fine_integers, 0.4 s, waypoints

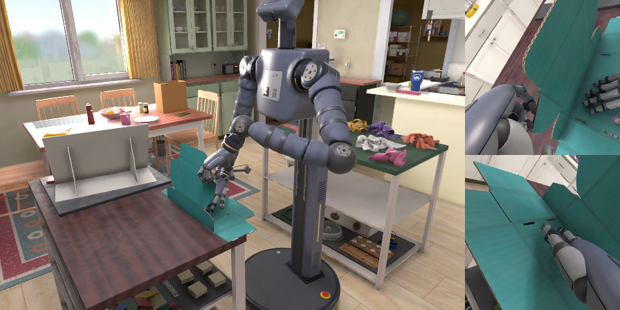R 405 49 790, 14 11 -98, 76 62 18, 30, tips 56 104 74, 27 143 97, 5 155 100, -18 145 98, -40 121 88. L 465 189 985, -7 4 -100, -89 44 8, 30, tips 16 -16 107, 16 -77 107, 6 -44 74, -10 -40 66, -21 -39 60. Base. Camera 901 1135 1468, -44 -83 -34, -88 47 -2
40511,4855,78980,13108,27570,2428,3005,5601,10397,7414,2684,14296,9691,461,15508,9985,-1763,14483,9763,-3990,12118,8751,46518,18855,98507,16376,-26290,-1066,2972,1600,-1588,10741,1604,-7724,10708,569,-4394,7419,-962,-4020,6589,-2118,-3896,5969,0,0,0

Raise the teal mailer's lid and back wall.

40227,4468,77927,13301,27859,1622,1505,5599,10409,7415,2684,14198,9856,408,14059,11387,-1846,14128,10126,-3985,12293,8501,39640,18113,95987,14696,-26917,-1864,2883,1602,-1569,10743,1600,-7585,10669,568,-4390,7397,-964,-4021,6594,-2095,-3898,5978,-6,0,2
